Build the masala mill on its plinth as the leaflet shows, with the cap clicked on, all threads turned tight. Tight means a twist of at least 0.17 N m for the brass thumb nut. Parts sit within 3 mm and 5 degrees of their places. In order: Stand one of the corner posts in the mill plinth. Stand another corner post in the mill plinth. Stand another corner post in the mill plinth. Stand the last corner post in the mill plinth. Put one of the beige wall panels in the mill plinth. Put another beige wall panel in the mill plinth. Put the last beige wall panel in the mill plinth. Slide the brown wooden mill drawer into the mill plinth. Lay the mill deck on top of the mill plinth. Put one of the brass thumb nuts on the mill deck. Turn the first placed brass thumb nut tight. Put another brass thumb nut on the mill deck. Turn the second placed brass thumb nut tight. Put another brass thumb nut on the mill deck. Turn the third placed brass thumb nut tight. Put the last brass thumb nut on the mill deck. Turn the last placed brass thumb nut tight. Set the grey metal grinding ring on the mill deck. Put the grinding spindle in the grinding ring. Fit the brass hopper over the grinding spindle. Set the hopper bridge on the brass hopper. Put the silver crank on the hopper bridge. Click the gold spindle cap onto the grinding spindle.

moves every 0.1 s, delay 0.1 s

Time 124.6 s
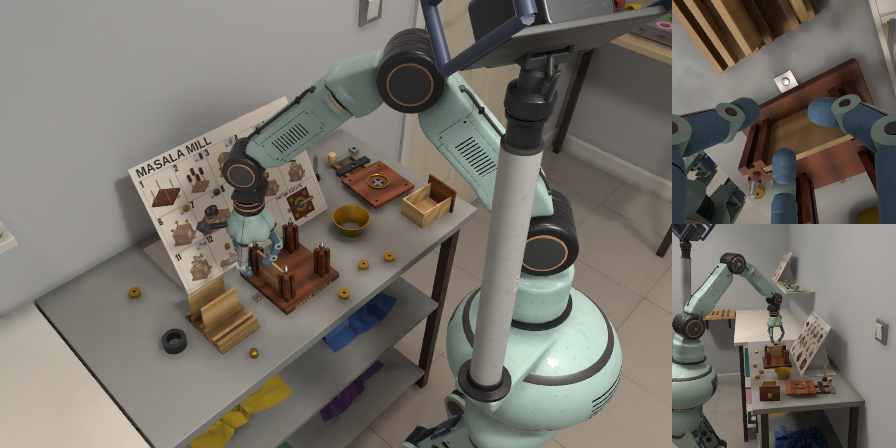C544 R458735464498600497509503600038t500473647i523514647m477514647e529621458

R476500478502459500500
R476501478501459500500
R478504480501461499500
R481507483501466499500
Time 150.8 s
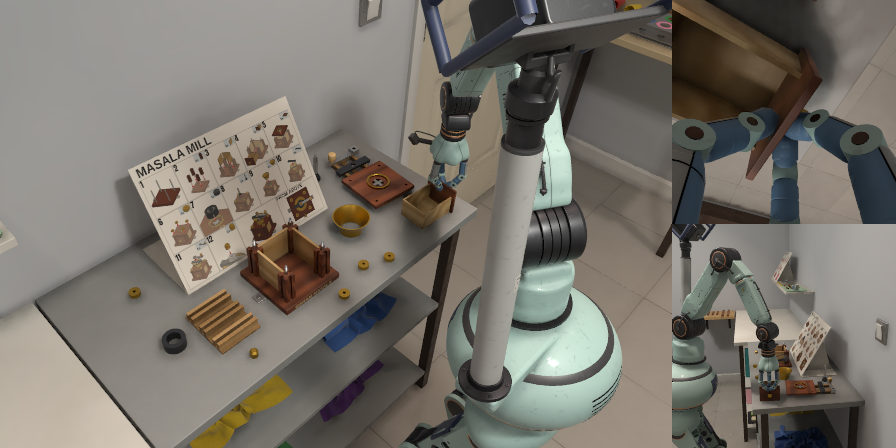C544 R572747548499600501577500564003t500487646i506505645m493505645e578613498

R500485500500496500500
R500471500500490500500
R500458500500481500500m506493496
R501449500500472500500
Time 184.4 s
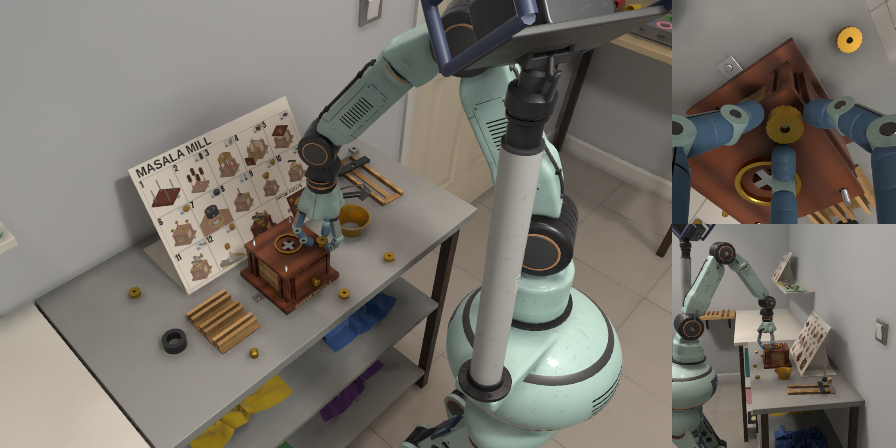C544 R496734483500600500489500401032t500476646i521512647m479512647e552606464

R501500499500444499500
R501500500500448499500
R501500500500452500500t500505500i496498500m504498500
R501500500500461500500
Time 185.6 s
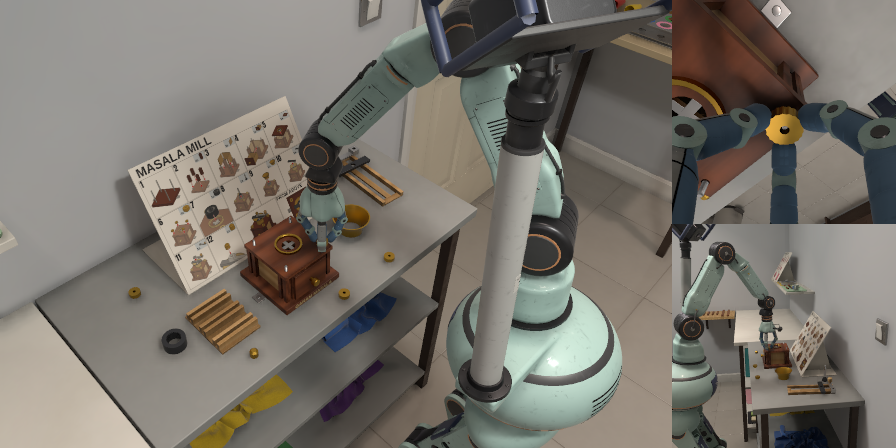C544 R496734483500600500583500445020t500482646i516510646m485509646e552606464

R499500500500533500500
R499500500500544500500m508494496
R499501500500551500500t500508496i488493494m509493495
R499501501500555501500t500509496i487492494m511493495
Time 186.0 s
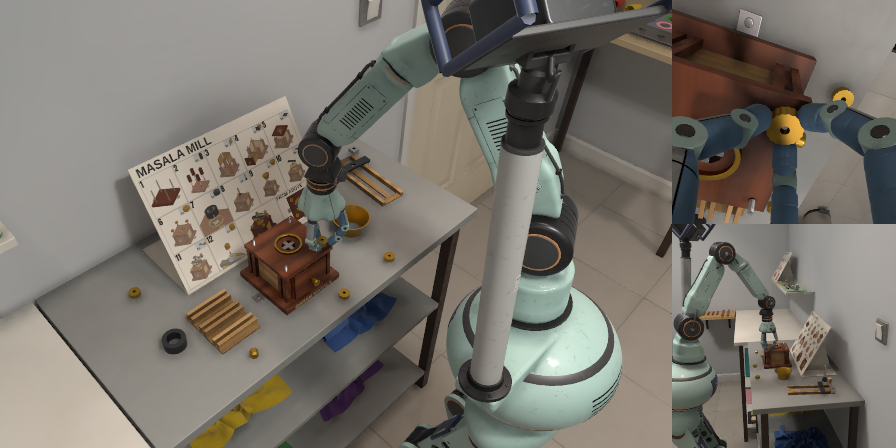C544 R496734483500600500536500407020t500482646i516510646m485509646e551607464

R499500501500557501500t500511495i486492493m512492494
R499500501500558500500
R500501501500559500500
R500501501500558501500
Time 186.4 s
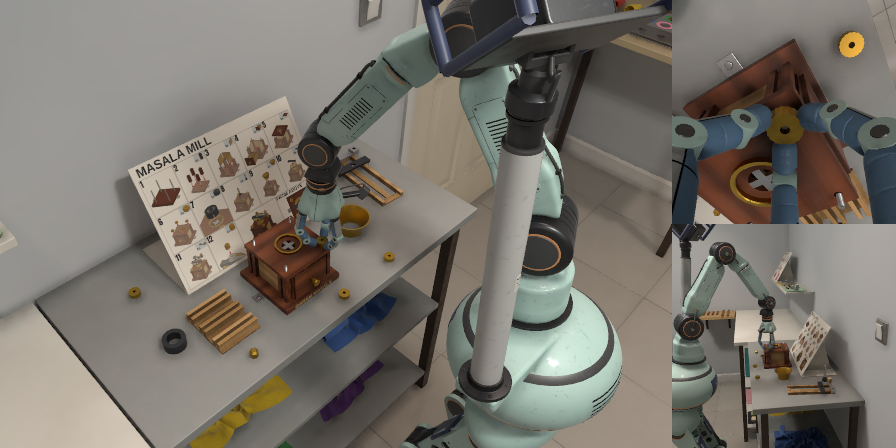C544 R496734483500600500452500412019t500482646i516509646m486509646e551607464

R500500501500558501500
R500500501500558500500
R500501501500558500500
R500501501500558501500
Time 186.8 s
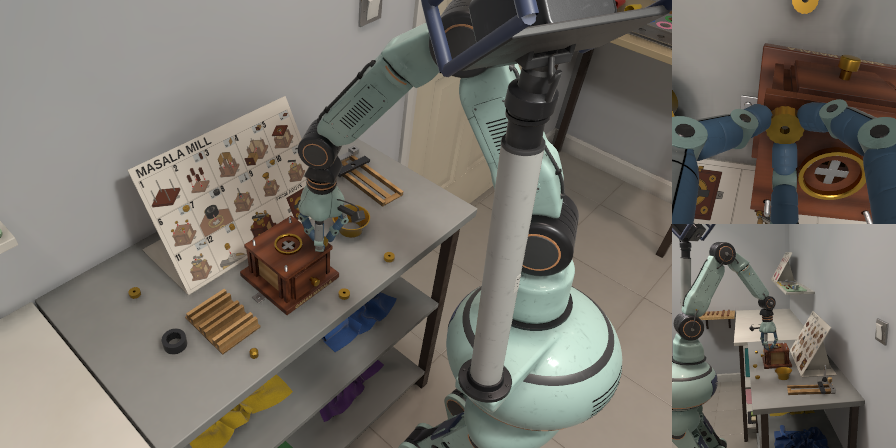C544 R496734484500600501402500480019t500482646i516509646m486509646e551607464

R501501501500558501500
R501501500500557501500
R501501500500558500500
R501501500499558500500
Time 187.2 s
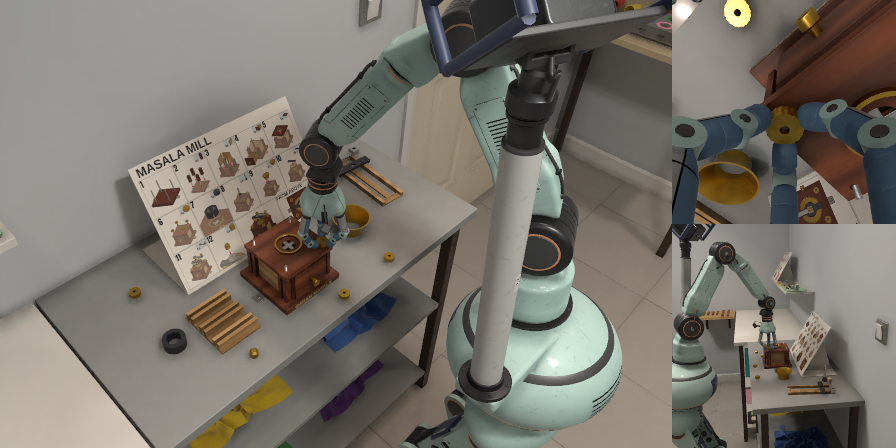C544 R497734484500600501421500562019t500482646i516509646m486509646e552607464

R500501500500558501500
R500501500500558501500i485493493m510491494
R500501499500558500500
R500501499500557500500
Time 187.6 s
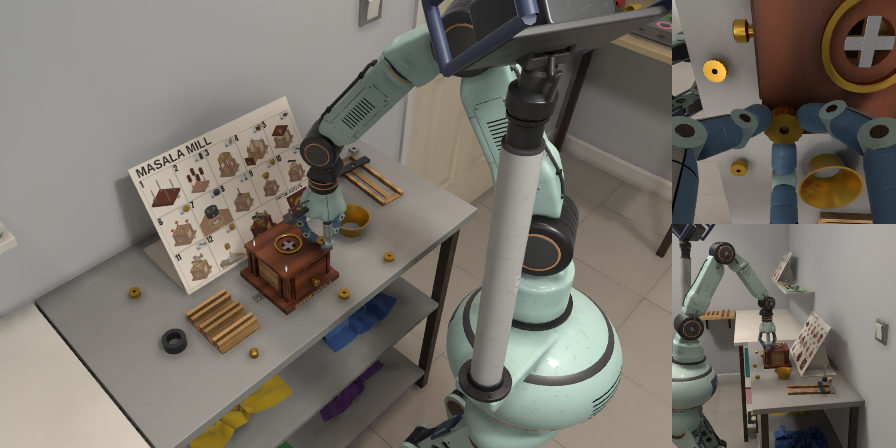C544 R497734483500600500497500600019t500482646i516510646m485508646e552606464

R500501499500558500500
R500501499500559501500
R500501499500558501500
R500501499500557500500
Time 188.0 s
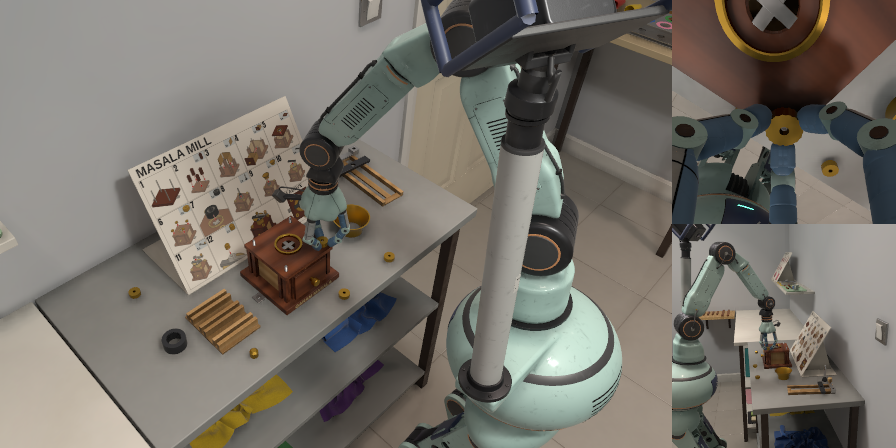C544 R497734483499600500575500567019t500482646i515510646m485508646e552606464

R499501499500554500500
R499501499500549500500t500508496i490494495m509494495
R499501499500539500500t500503499i497498499m503498499
R499501500500526500500t500499500i501500500m499500500
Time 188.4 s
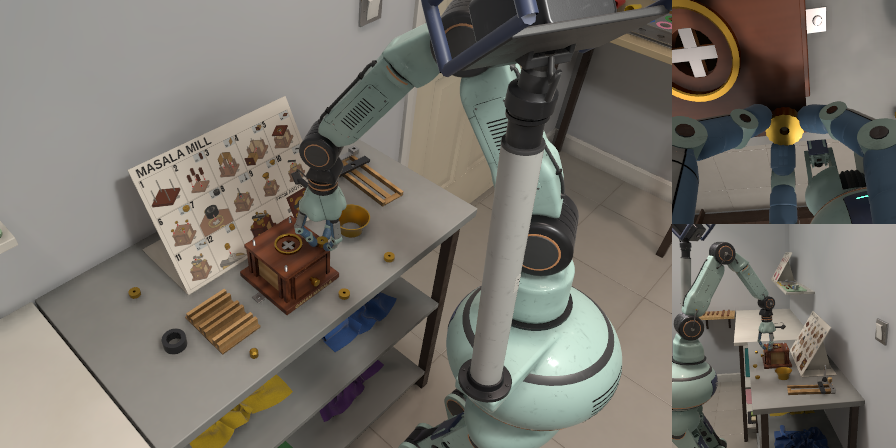C544 R497734483500600500600500501020t500482646i516510647m485508646e552606464

R500501500500505500500t500497500i502502500m497501500
R501501500500484500500t500495500i503502500m496502500
R501500500500467500500
R500499500500456500500m497502500
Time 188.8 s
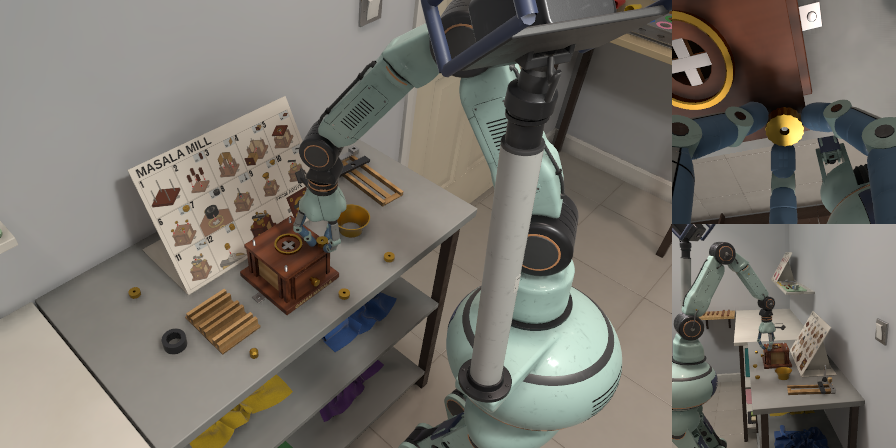C544 R497734483500600500598500518028t500478646i519512647m481510646e552606464

R500500501500448500500
R501500501500444500500i501500500
R501500501500443500500t500499500m499501500
R500499501500443500500
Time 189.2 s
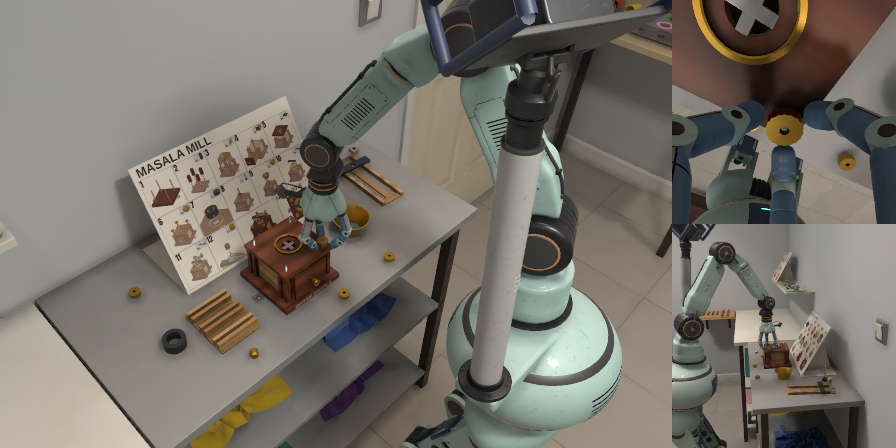C544 R497734483500600500555500584031t500477646i520512647m480511646e552606464

R500500501501442499500
R500500501501442499500
R500500501500442500500
R499500501499442500500
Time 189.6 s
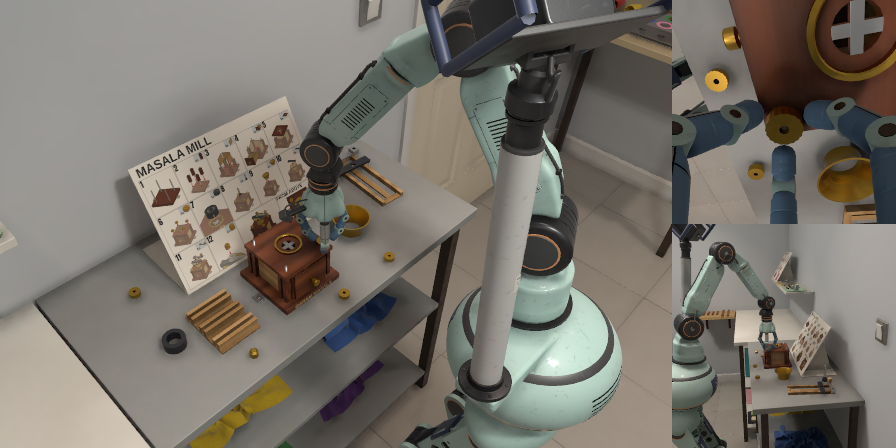C544 R497734484500600500471499596032t500476646i520512647m479512646e552606464

R499500501500442499500
R499500500500442499500
R499500500500443500500
R499500500500442500500
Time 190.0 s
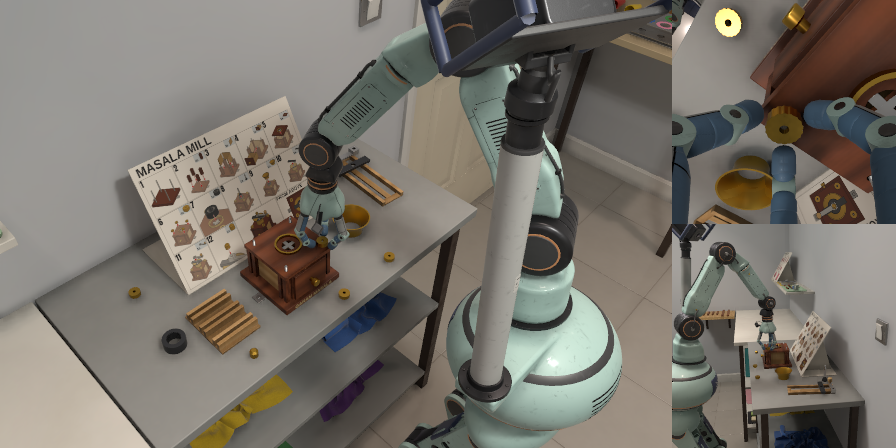C544 R497734484500600500408500539032t500476646i520512647m479512646e552607464

R499500500500442499500
R499500500500442499500
R499500499500442500500
R499500499500443500500
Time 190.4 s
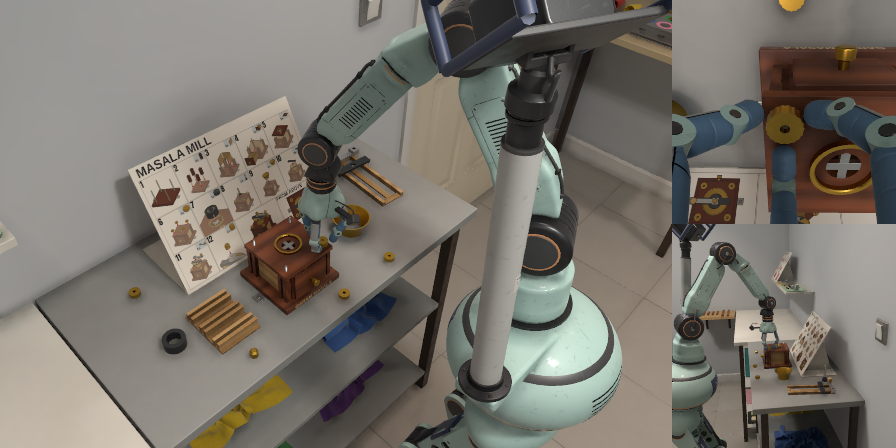C544 R496734484500600500411500455032t500476646i520512647m479512646e551607464

R500500499500442500500
R500500499500442500500
R500500499500442500500
R500500499501442499500
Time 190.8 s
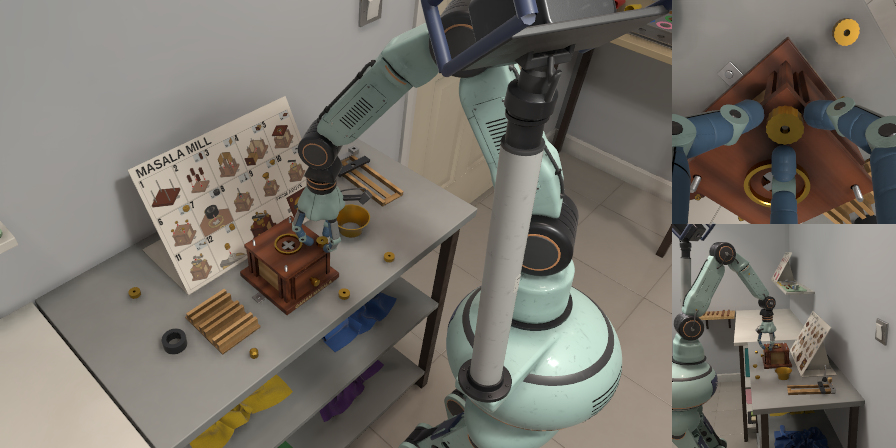C544 R496734483500600500478500402032t500476646i520512647m479512646e551607464

R500501499501443500500
R500501499500443500500
R501500500500447499500
R501500500500452499500t500504500i495497500m504498500
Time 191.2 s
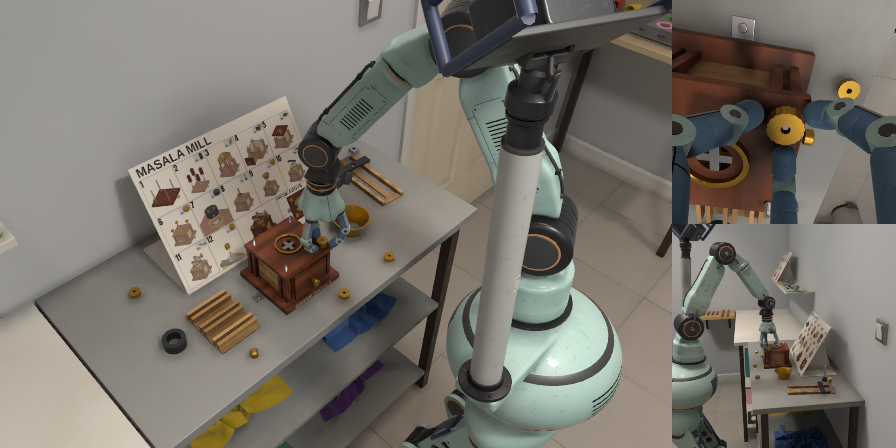C544 R496734483500600500558500418032t500476646i520512647m479512646e551607464

R501500499500462500500
R501500499500472500500t500504500i495496499m504498500
R500500500500484500500t500504500i500499499m504498500
Rt500499500m504498500
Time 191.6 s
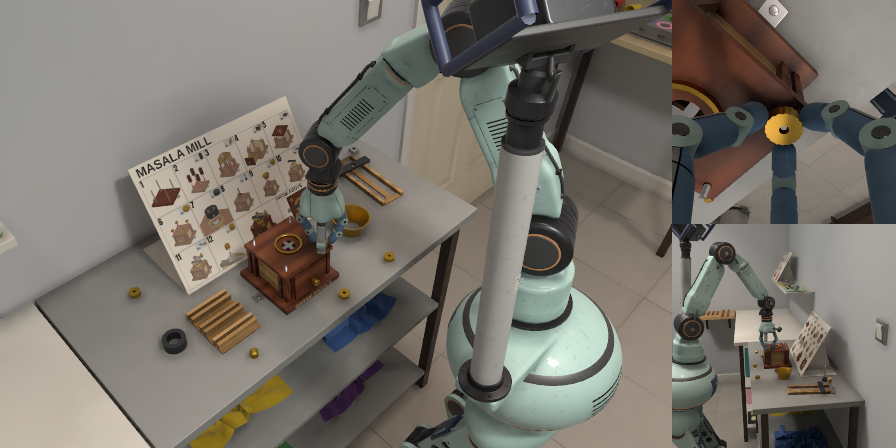C544 R497734483500600500587500451024t500480647i517511647m483510647e551607464

Rt500499500m504497500
Rm504497500
R500500500500502500500t500504499i496496498m504498498
R500500500500511500500t500509497i490494496m508495495
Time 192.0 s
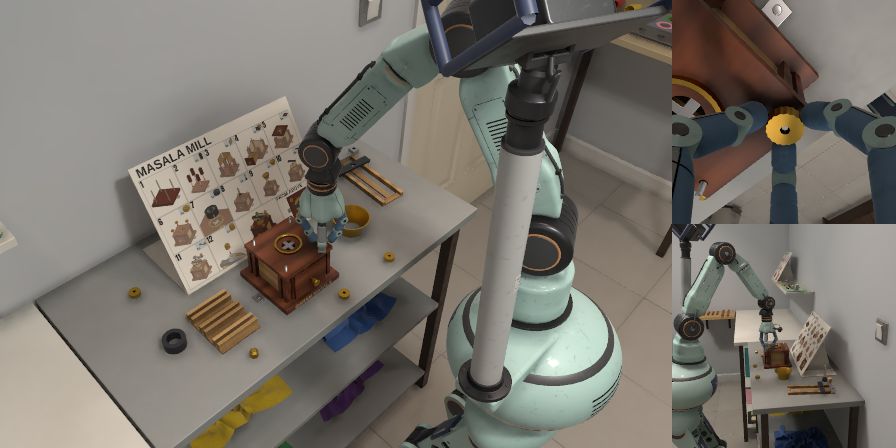C544 R496734483500600500587500450023t500479647i518511647m486508647e551607464

R499500501500522500500t500512495i485491493m513493492
R499500501500533500500t500509496i487493494m510493494
R499499501500543501500t500507497i490495495m508494495
R499499501500551501500t500507497i489494495m509492495
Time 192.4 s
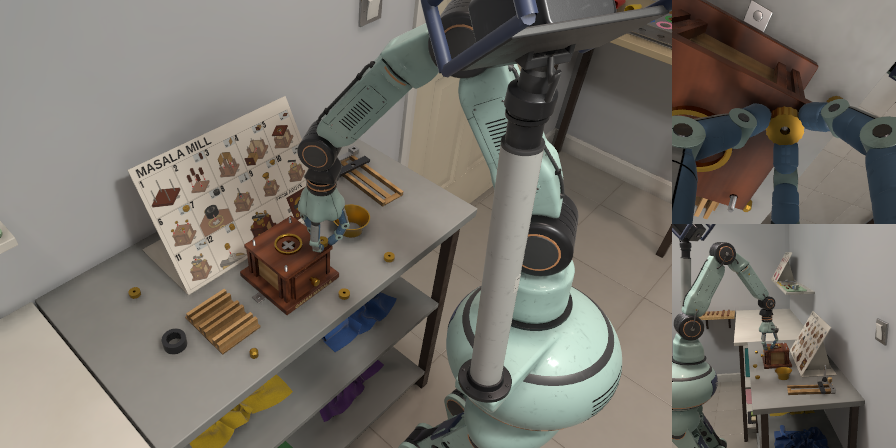C544 R496734483500600500554500416020t500481646i517510646m487509646e551607464

R499500501500555500500t500509497i487493494m510491494
R500500501500557500500t500510496i486492493m511491493
R500499501500558500500i486493493
R500500501500558500500m511491493
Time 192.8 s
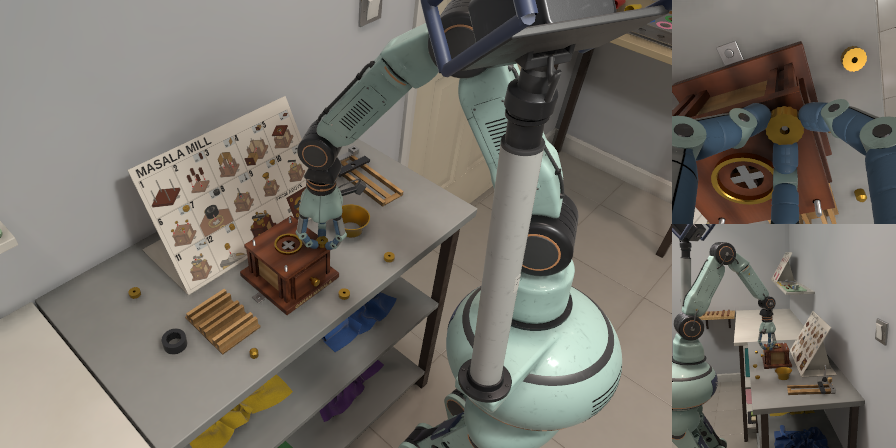C544 R496734483500600500472500404020t500481646i517510646m487509646e551607464

R500500501500558500500i486493493
R500499501500558501500
R501500501500558501500
R501500501500558500500
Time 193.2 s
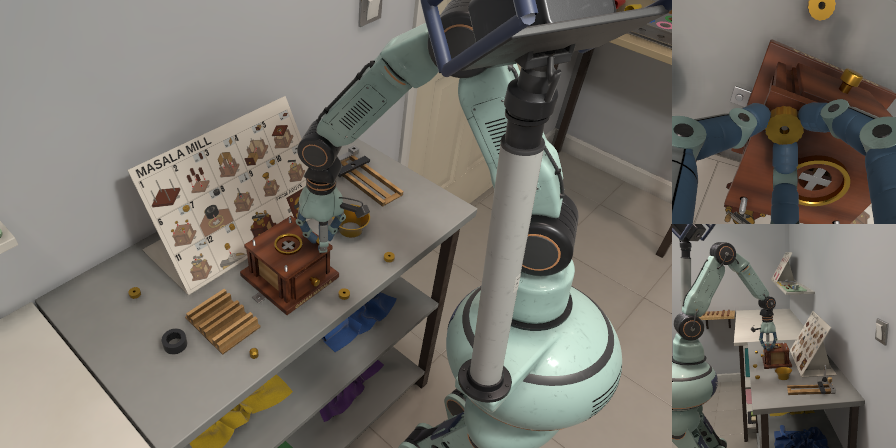C544 R496734484500600500409500459020t500481646i517510646m487508646e551607464

R501500501500558500500
R501500500500558501500
R501499500500558501500
R501500500500558500500
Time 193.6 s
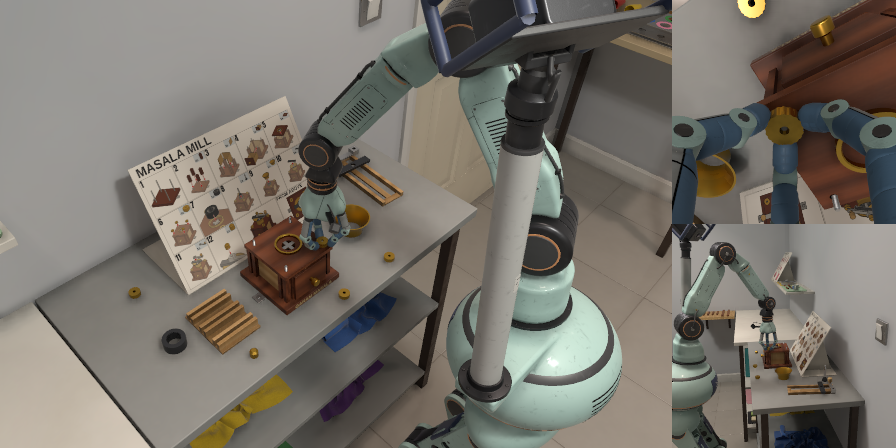C544 R497734484500600500410500543020t500481646i517510646m487508646e551607464

R501500500500558500500
R501500499500558501500i486494493m510490493
R500500499500558501500
R500500499500558501500
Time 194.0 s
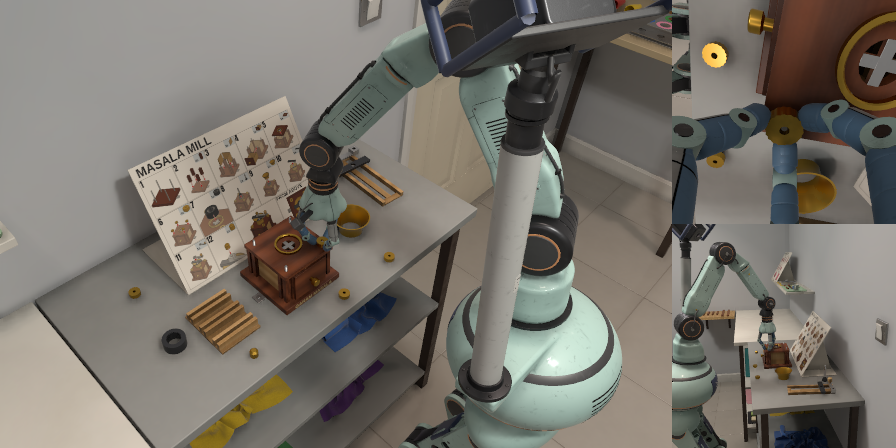C544 R497735484500600500476500597020t500481646i516510646m487508646e551607464

R500500499500557500500
R500500499500558500500
R500500499500558501500
R500500499500557501500
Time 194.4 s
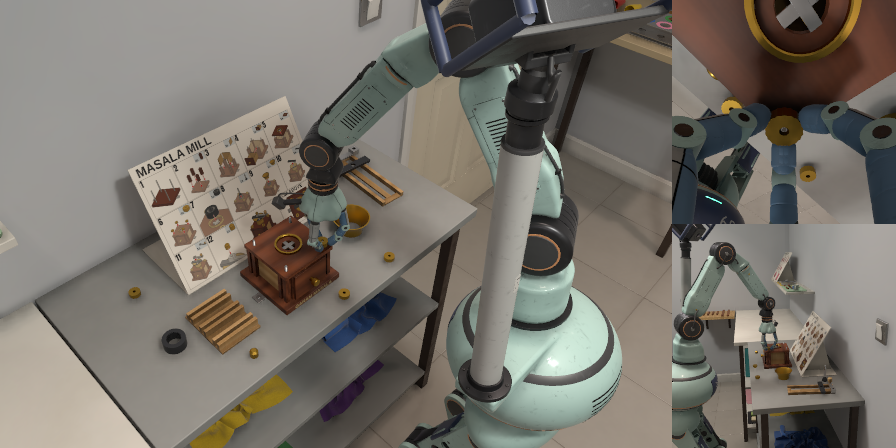C544 R497735483500600500559500581020t500481646i516511646m486508646e552607464

R499500499500557500500
R499500499500553500500
R499500500500548500500t500508496i490495495m508493495
R499500500500539500500t500503499i497498499m503498499
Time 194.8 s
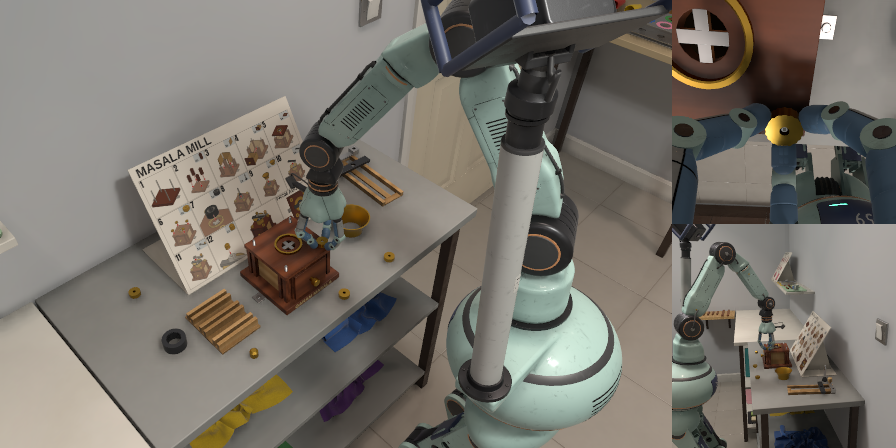C544 R497735483500600500599500515020t500481646i516511646m486508646e551607464

R499500500500527500500t500499500i501500500m499500500
R500499500500505500500t500496500i503501500m498501500
R500500500500484500500t500495500i503502500m497501500
R500500500501467500500
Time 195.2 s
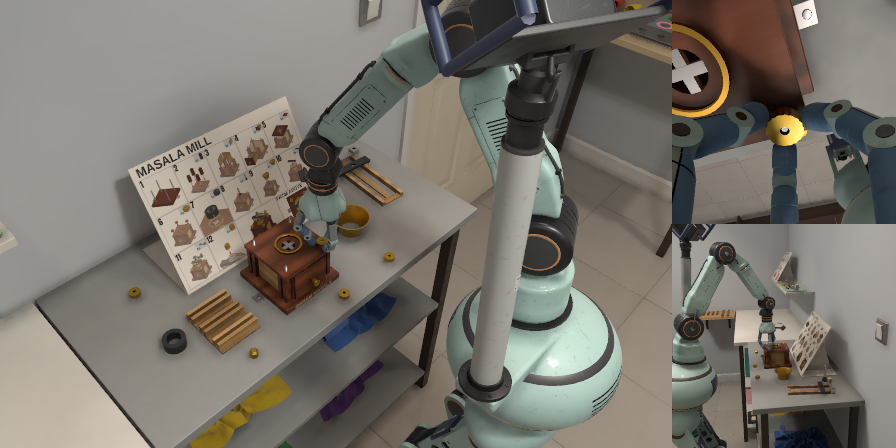C544 R497735483500600500600500504026t500478646i519512646m484509647e551607464

R501500500501456500500t500499500i501501500m497501500
R501500500500449499500i500499500m496502500
R501500501500445499500i501499500
R500499501500442500500
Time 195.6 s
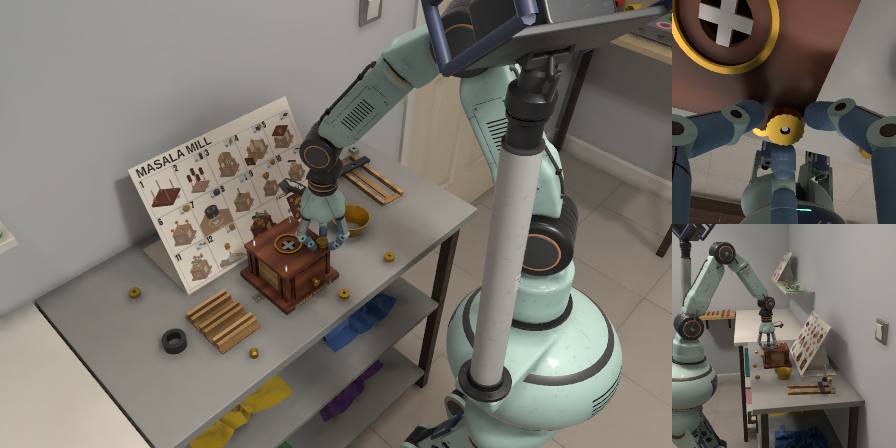C544 R497735483500600501571500570030t500477646i520512646m480511647e552607464

R500499501500442500500t500499500
R500500501500442500500
R500500501500443499500
R500500501500442499500
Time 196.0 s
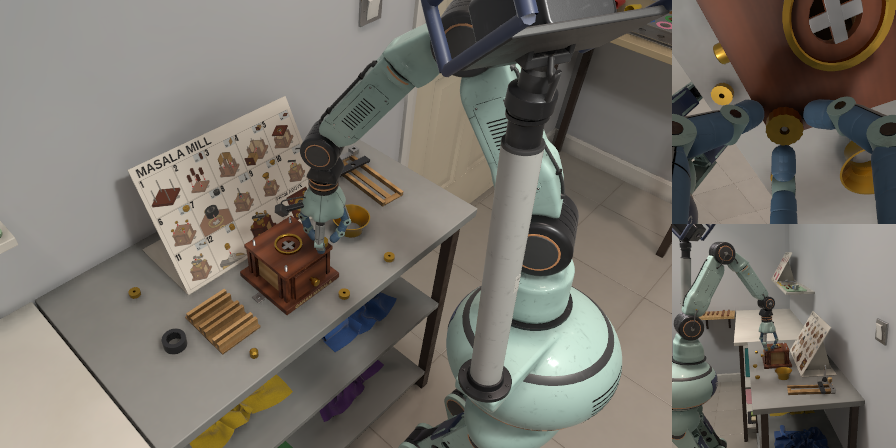C544 R497734483500600500492499600032t500476646i521512646m479512647e552606464

R500500501500442500500
R499500501500443500500
R499500501500442499500
R499500500500442499500
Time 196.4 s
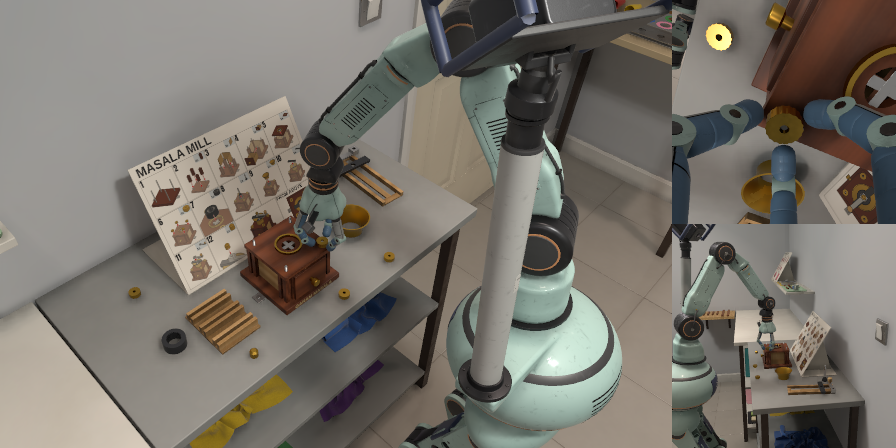C544 R497734484500600500418500558032t500476646i521512646m479512647e552607464

R499500500500443499500
R499500500500442500500
R499500500500442500500
R499500499500442500500
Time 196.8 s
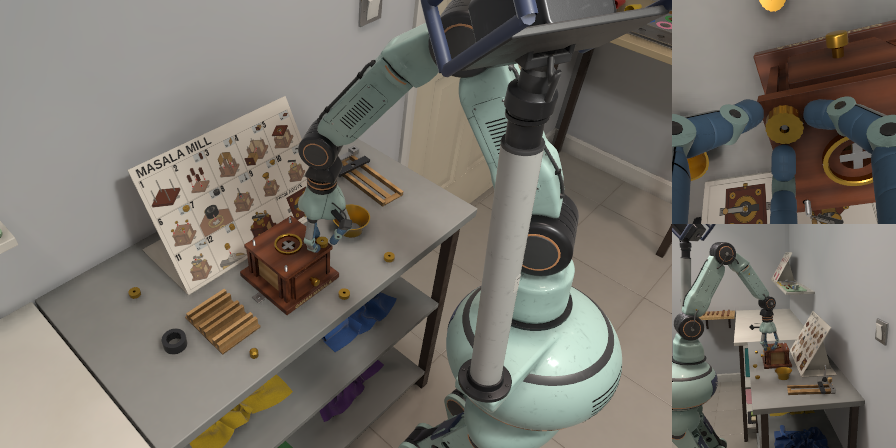C544 R496734484500600500403500475032t500476646i521512646m479512647e551607464

R499500499500442499500
R500500499500442499500
R500500499500442500500
R500500499500442500500
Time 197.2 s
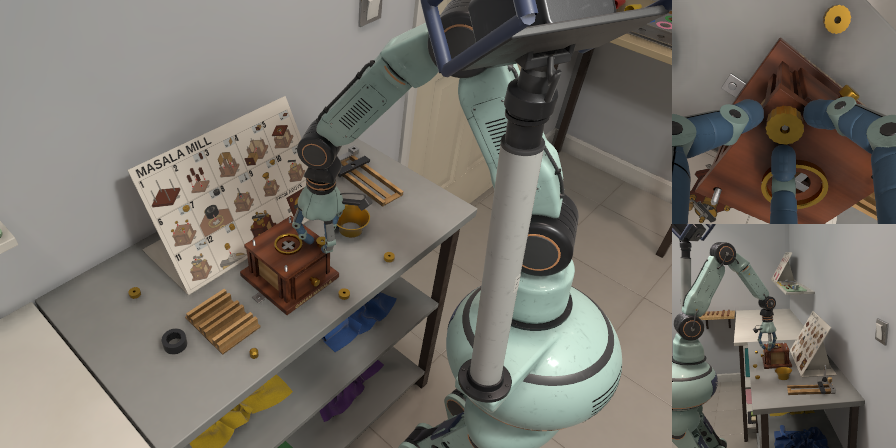C544 R496734483500600500457500410032t500476646i521512646m479512647e551607464

R500500499500442500500
R500501499500442500500
R500501499501443500500
R501500499501447500500
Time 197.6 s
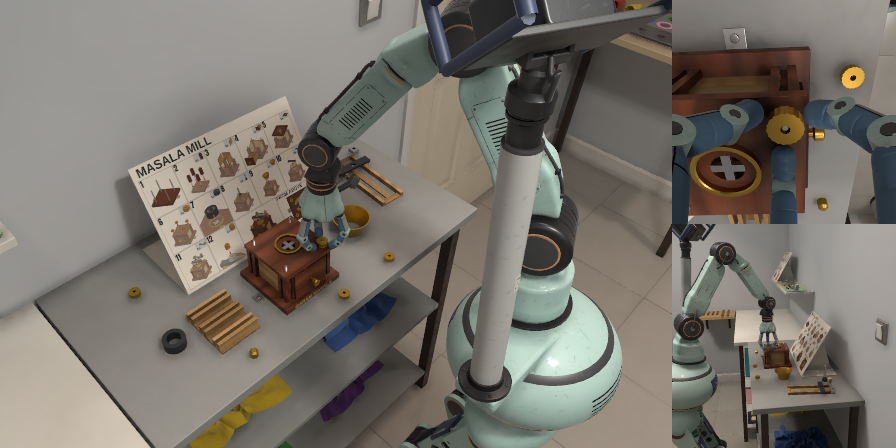C544 R496735483500600500541500409032t500476646i521512646m479512647e551607464

R501500500500452500500t500505500i496498500m504498500
R501500500500461499500
R500500500500471500500t500505500i496498500m504498500
R500500500500485500500t500505500i496497500m505498500
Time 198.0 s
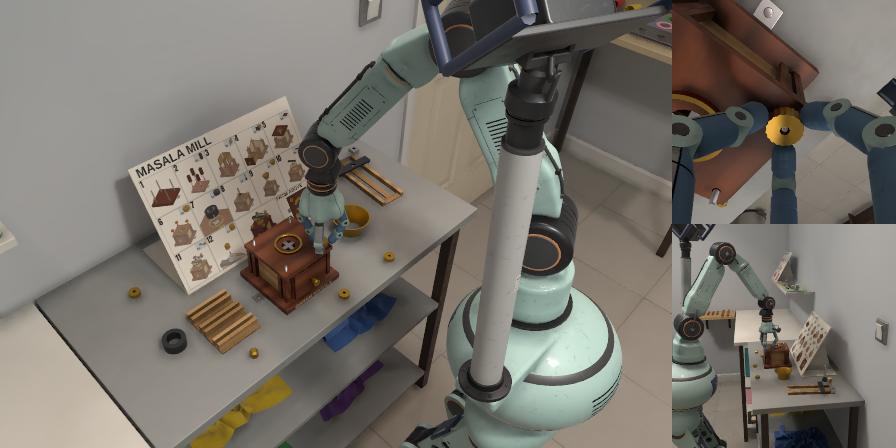C544 R496734483500600500585500447024t500480647i518511647m483510647e551607464

Rt500505500i500499500m504498500
Rt500500499m504497500
R500500500500500500500t500503498i496497498m503498498
Rt500507496i490493495m508495495
R500500500500502500500t500511496i486492494m511494494
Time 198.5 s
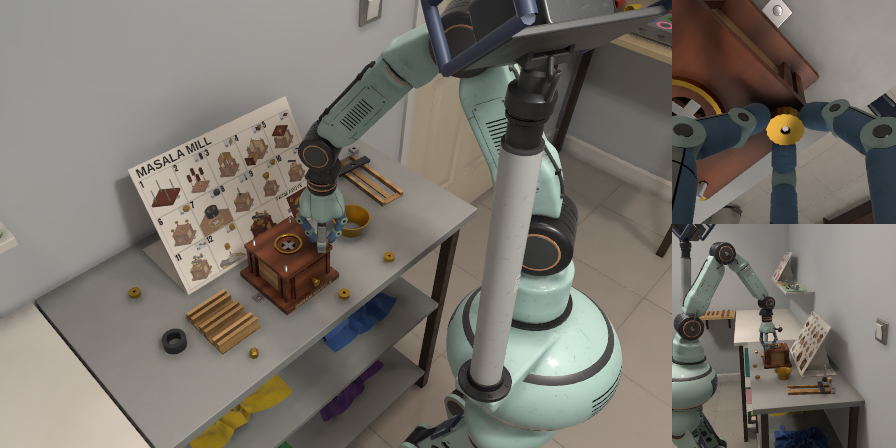C544 R496734483500600500587500451021t500482646i517510647m485508647e551607464

R500500500500510500500t500511495i486491492m512493493
R500500500500521500500
R500500500500534500500t500511495i486491492m512493493
R499500500500544500500m513493493
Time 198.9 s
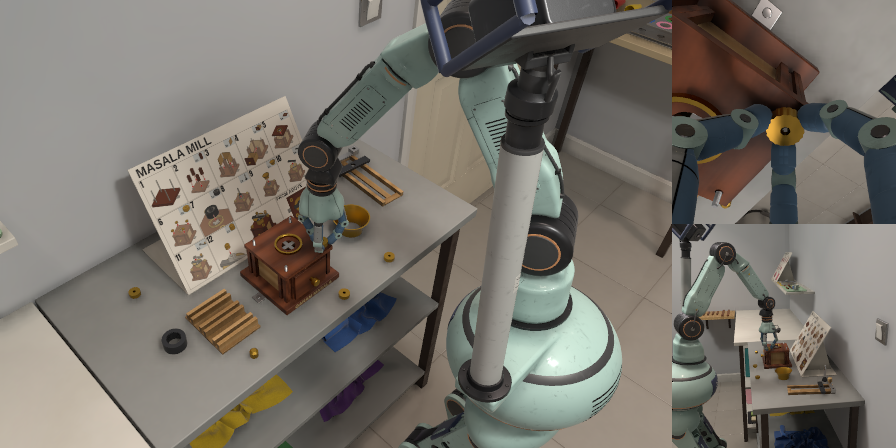C544 R496735483500600500568500427019t500482646i516510646m486508646e551607464

R499500500500551501500t500512495i484491492m514493493
R499500501500555501500t500514494i482490490m515492491
R500500501500557500500t500515493i480489489m517491490
R500500501500558500500
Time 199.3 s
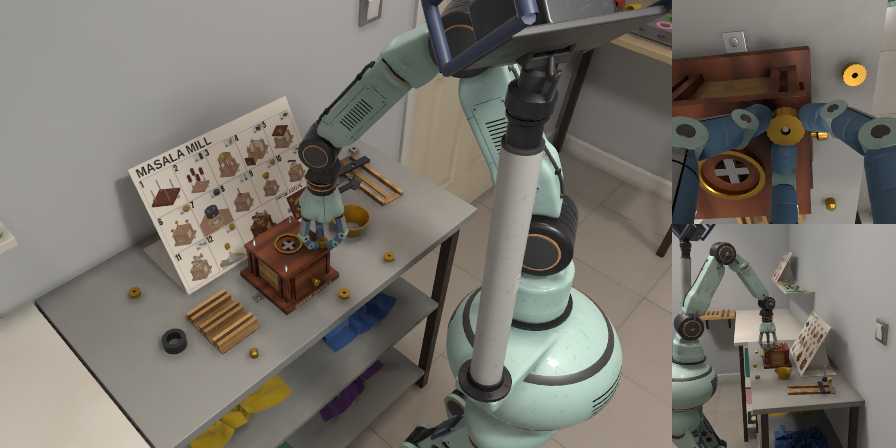C544 R496735483500600500494500400019t500483646i516510646m486508646e551607464

R500500501500558500500
R500500501500558501500
R500500500500558501500
R500500500500558501500
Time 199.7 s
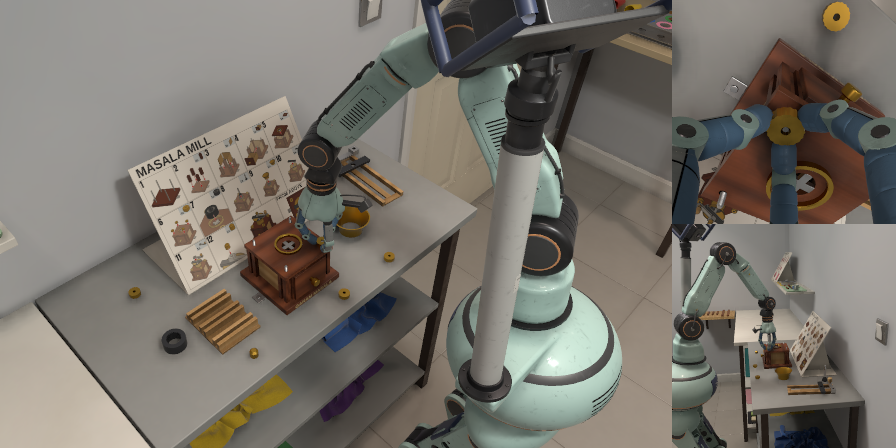C544 R496735484500600501420500440018t500483646i516510646m486508646e551607464

R500500501500558500500
R500500500499558500500
R500500500500558501500
R500500500500558501500
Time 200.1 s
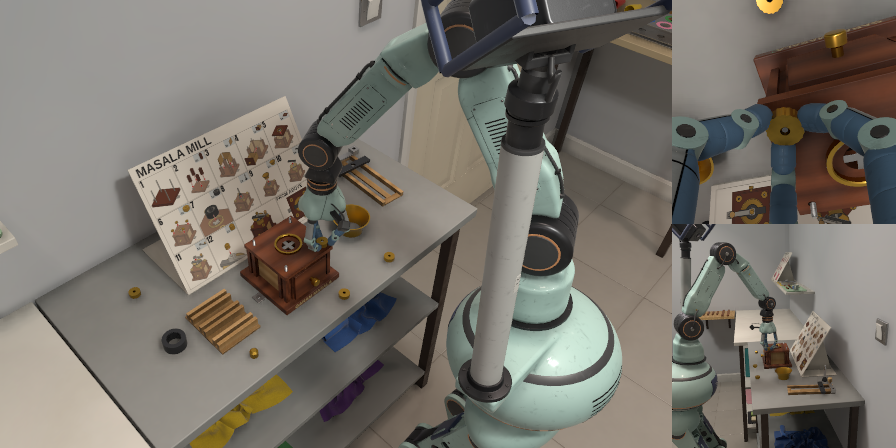C544 R497735484500600500403500523018t500483646i516510646m486507646e551607464

R500500500500558501500
R500500500500558500500
R500500500500558500500
R500500500500558501500
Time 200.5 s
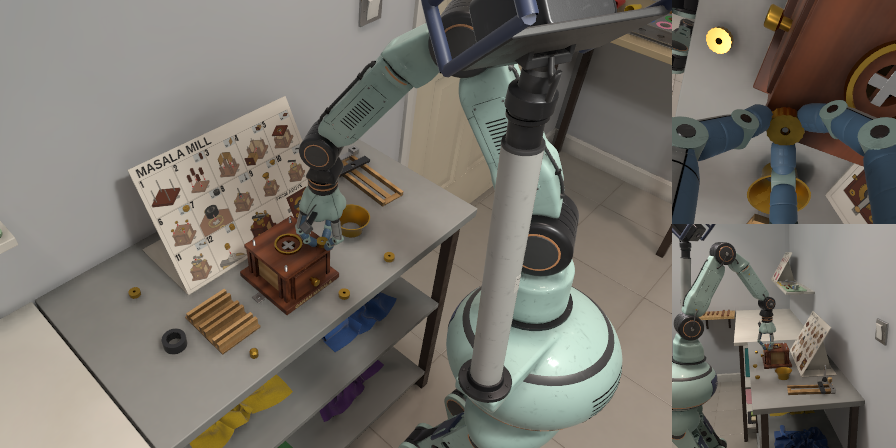C544 R497735483500600500455500590018t500483646i516510646m486507646e551607464

R500500500500558501500
R500500500500558500500
R500500500500558500500
R500500500500558500500
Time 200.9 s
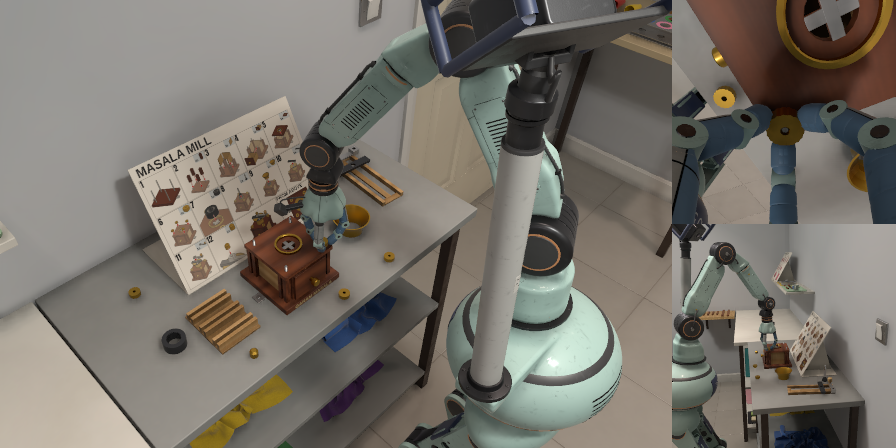C544 R497735483500600500539500592018t500483646i516510646m486507646e551607464

R499500500500558500500
R499500500501558500500
R499500500501554500500
R500500500500549501500t500511495i486491492m514494493
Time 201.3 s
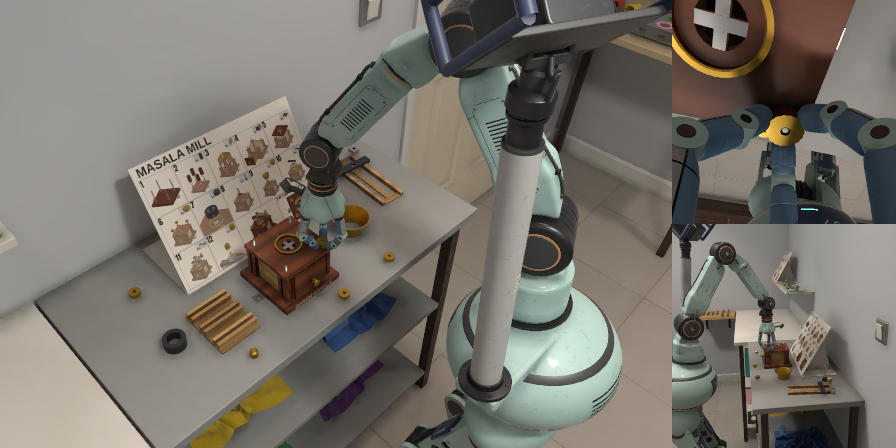C544 R497735483500600500595500531018t500483646i516510646m486507646e551607464

R500500500500538501500t500504499i495497498m505498498
R500500500500526500500t500499500i501500500m499500500
R500500500500505499500t500497500i502502500m497501500
R500500500500484500500t500495500i504503500m496502500
